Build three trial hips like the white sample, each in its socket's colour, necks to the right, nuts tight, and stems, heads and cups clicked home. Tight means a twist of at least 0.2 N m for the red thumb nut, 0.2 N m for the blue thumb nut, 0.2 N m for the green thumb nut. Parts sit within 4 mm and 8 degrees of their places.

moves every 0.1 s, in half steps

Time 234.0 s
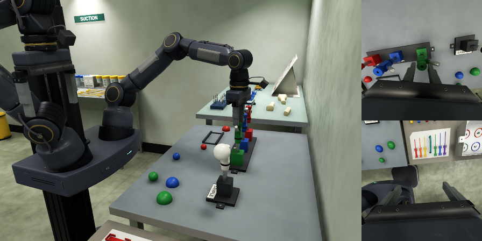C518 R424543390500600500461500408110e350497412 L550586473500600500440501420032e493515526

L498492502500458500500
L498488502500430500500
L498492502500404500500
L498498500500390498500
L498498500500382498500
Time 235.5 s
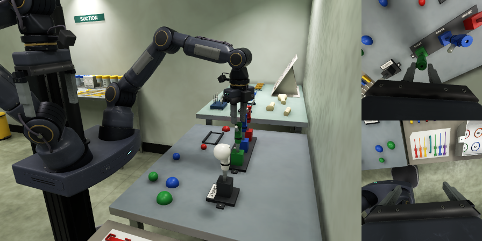C518 R424543390500600500461500408110e350497412 L550584473500600501580500560032e485509514

L498500500500382498500
L498498502500386498500
L498498502498384500500
L500498502498382500500
L500500502500382500500
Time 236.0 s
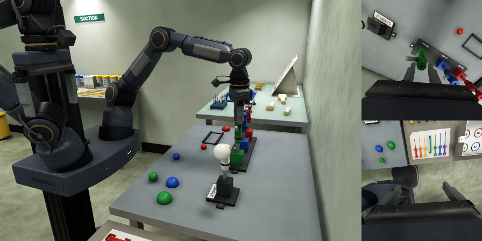C518 R424543390500600500461500408110e350497412 L550584473500600500484500599032e482508509

L498500502500382498500
L498498502500382498500
L498498502498384500500
L500498502498382500500
L500500502500382500500
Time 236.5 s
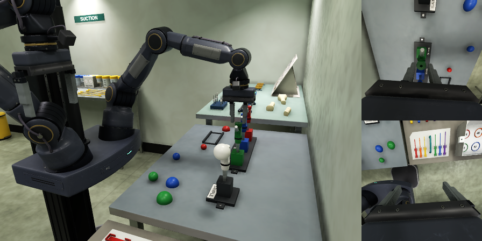C518 R424543390500600500461500408110e350497412 L550584473500600500405500531032e479508502

L498498502500384498500
L498498502500384498500
L498498502500386500500
L500500502500386500500
L500502502498396498500
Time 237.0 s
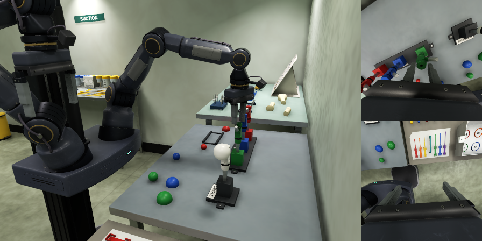C518 R424543390500600500461500408110e350497412 L550584473500600501428501431032e477510496

L498506502500416498500
L498506502500442500468e491516467
L500502502500472500500
L498500502
hold
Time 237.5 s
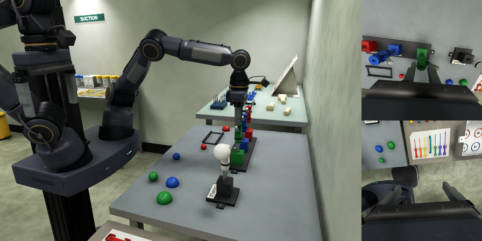C518 R424543390500600500461500408110e350497412 L550585473500600501465501406025e475512490

hold
hold
L498500502500522500500
L498500502500568500500
L498500502500604502500
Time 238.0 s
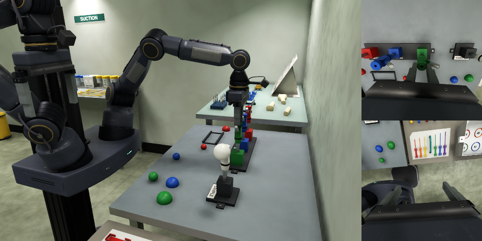C518 R424543390500600500461500408110e350497412 L550585473501600501445501416024e475511492

L498500502500616502500
L498500502500620502500
L498500502500618502500
L498500502500620502500
L496498502500618502500
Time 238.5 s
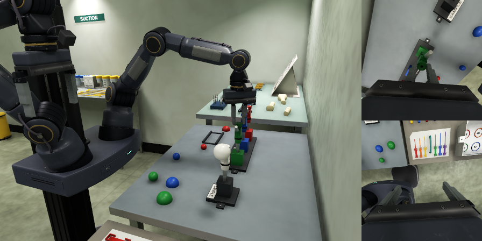C518 R424543390500600500461500408110e350497412 L550585473501600501400501509024e478509499

L496498502500620502500
L496498502500618502500
L496498502500620502500
L496498502502618502500
L496498502502618502500e513506515
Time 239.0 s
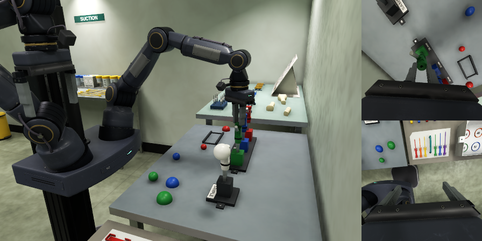C518 R424543390500600500461500408110e350497412 L550585473502600500463500593024e481507506

L496498502502618504500
L494498504502618502500
L496498504502618502500
L496498504504616502500
L496498504502618502500
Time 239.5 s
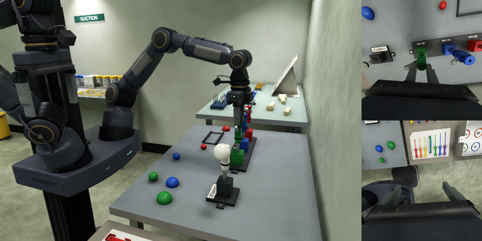C518 R424543390500600500461500408110e350497412 L550586473500600500566500575024e484509512

L496498504502616500500
L496498504502618500500
L496498504502618500500
L496498504502620500500
L496498504502618500500
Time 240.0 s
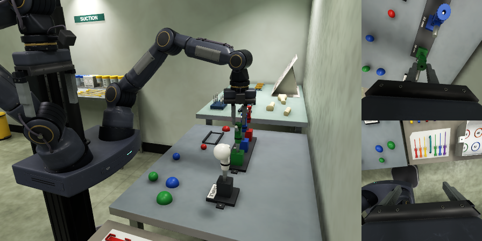C518 R424543390500600500461500408110e350497412 L550586473500600500597500476024e487510517

L498498504502618500500
L498498504500620502500
L498498504500616502500
L498498504502616502500
L498498504502618500500
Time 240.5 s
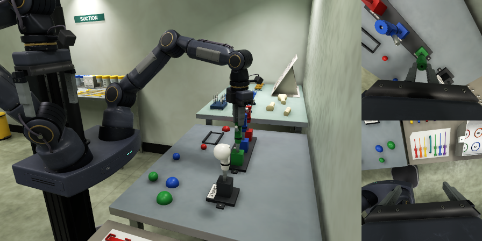C518 R424543390500600500461500408110e350497412 L550586473500600500523500403024e491513522

L498498504502610500500
L498498502502598500500
L498498502502584502500
L498498502502562500500e511512509
L498498502502530500500
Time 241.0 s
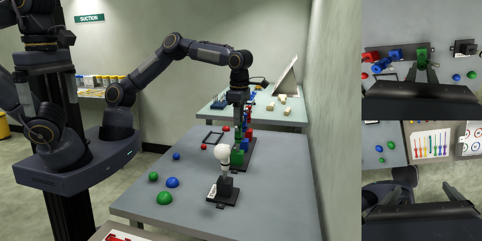C518 R424543390500600500461500408110e350497412 L550586473500600500447500415024e493515526

hold
hold
L498498502500500500510
L498498502500500500508
hold
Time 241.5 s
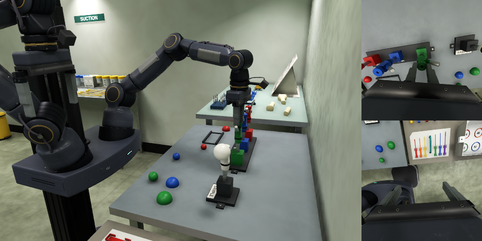C518 R424543390500600500461500408110e350497412 L550586473500600500440500420024e494516527

hold
hold
hold
L498498502500496500500
L498494502500472498500
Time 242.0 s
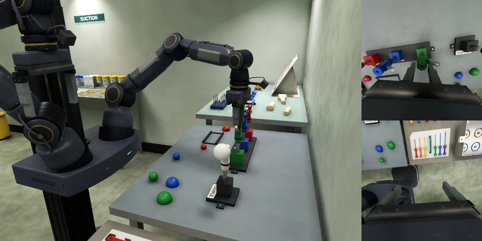C518 R424543390500600500461500408110e350497412 L550585473500600501444501417032e494516526

L498492502500444498500
L498494502500416500500
L500496502500394500500
L500498502500386498500
L498498502498384498500
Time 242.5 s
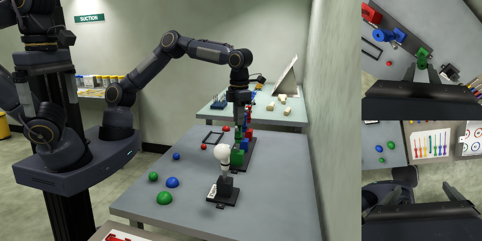C518 R424543390500600500461500408110e350497412 L550585473500600501527501404032e491513523

L498498502498384500500
L500498502500382500500
L498500500500384500500
L498500500500384498500
L498498502500384498500
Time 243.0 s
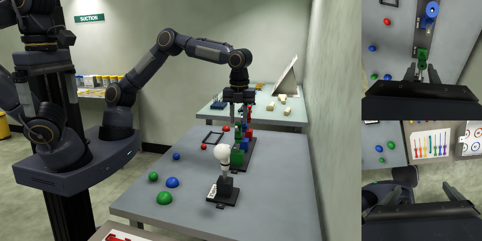C518 R424543390500600500461500408110e350497412 L550585473501600501598500479032e488510519

L498498502500386500500
L500498502498386500500
L500498502500384500500
L498498502500386500500
L498500502500386498500
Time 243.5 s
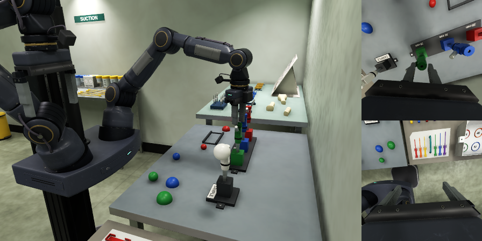C518 R424543390500600500461500408110e350497412 L550585473500600501566499575032e485509514

L498498502500384498500
L498498502500382500500
L498498502498386500500
L500500502498384498500
L498498502500382498500
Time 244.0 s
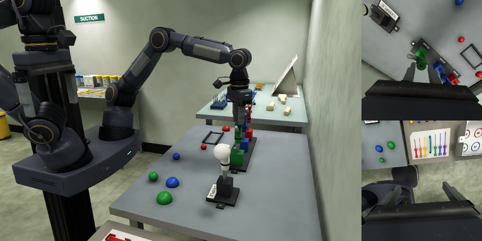C518 R424543390500600500461500408110e350497412 L550585473500600501464500593032e482508509

L498498502500384500500
L500500502500386500500
L500500502500384500500
L498498502500384498500
L498498502498384498500
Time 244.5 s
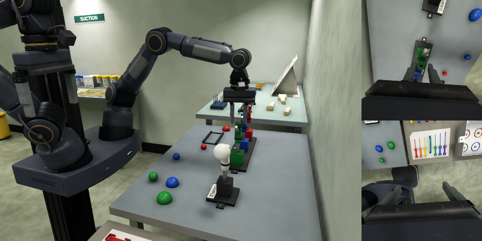C518 R424543390500600500461500408110e350497412 L550585473500600501401500514032e479508502

L498498502498384498500
L500498502500384500500
L498500502500386500500
L498500502500386498500
L498502502500404498500
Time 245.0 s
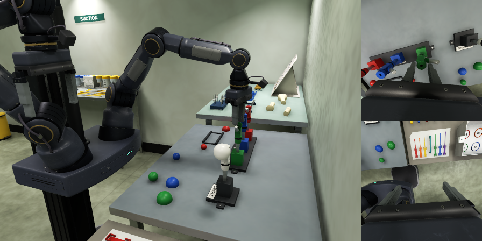C518 R424543390500600500461500408110e350497412 L550585473500600501439501420032e476510496

L500508502500426500468
L500506502500458500500
hold
hold
hold
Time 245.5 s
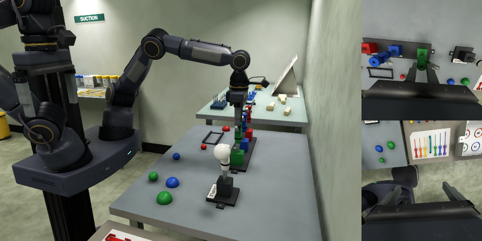C518 R424543390500600500461500408110e350497412 L550586473500600501462501408025e476511493

hold
L498500502498508500500
L498500502500548500500
L498500502500592500500
L498500502500614502500e511496519
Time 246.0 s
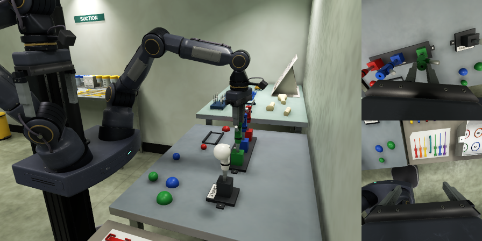C518 R424543390500600500461500408110e350497412 L550586473501600501425501433024e477510496

L498500502500614502500
L498500502500618502500
L498500502500620502500
L496500502500616502500
L496500502500616502500
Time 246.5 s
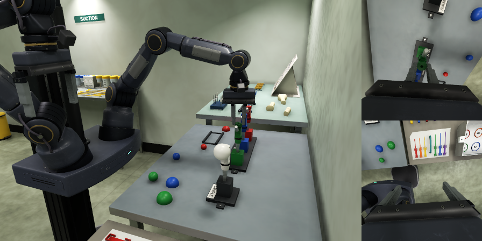C518 R424543390500600500461500408110e350497412 L550586473501600501406501535024e479508502

L496500502500618504500
L496498502502618504500
L496498502502618502500
L494498502502616502500
L494498502502614502500
